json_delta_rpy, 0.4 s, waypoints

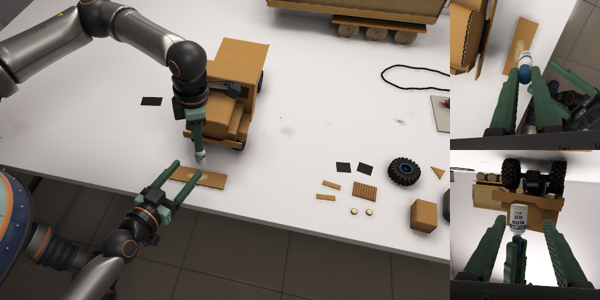R 436 300 109, 26 96 -14, -97 26 1, 50. L 457 345 167, 0 -1 -100, 42 -91 1, 15. Camera 648 -109 779, -16 58 -80, 97 24 -2

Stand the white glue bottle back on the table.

{"right": {"position": {"x": -21.6, "y": -77.7, "z": 11.6}, "rotation": {"roll": 0.1, "pitch": 0.0, "yaw": 0.2}}, "left": {"position": {"x": 63.7, "y": 7.5, "z": -10.1}, "rotation": {"roll": 0.1, "pitch": -0.1, "yaw": 20.4}, "grip": 0.00}}
